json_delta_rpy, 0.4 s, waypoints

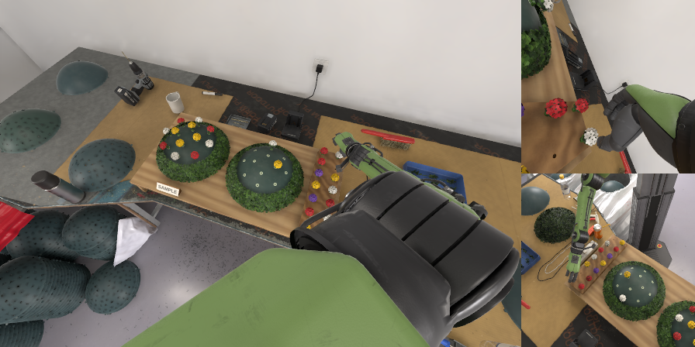R 381 -629 201, 12 -41 -90, 95 -22 23, 42, tips 15 18 124, 24 75 125, 6 75 125, -10 40 66. Head -33 60. Camera 106 -37 940, 42 -27 -87, -54 -84 0

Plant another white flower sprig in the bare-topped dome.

{"arm": {"position": {"x": -5.8, "y": -7.9, "z": -18.5}, "rotation": {"roll": -0.5, "pitch": -0.8, "yaw": 1.0}, "thumb": {"thumb_x": 0.1, "thumb_y": -0.2, "thumb_z": 0.0}, "middle": {"middle_x": 0.0, "middle_y": 0.5, "middle_z": 0.0}, "ring": {"ring_x": 0.0, "ring_y": 0.0, "ring_z": 0.1}}, "head": {"pan": 0.1, "tilt": 0.0}}
